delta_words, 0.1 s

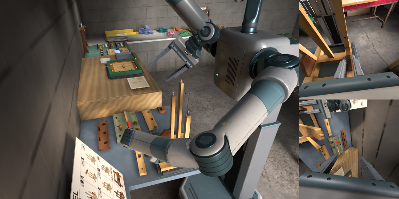R 40 342 841, -71 67 23, -67 -73 8, 94. L 103 696 653, 74 64 19, 25 0 -97, 23. Base. Camera 759, -1 50 86, 100 3 0

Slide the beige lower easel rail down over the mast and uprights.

R right 0 tipaway 0 L left 18 up 15 near 3 tipaway 0 B500500500
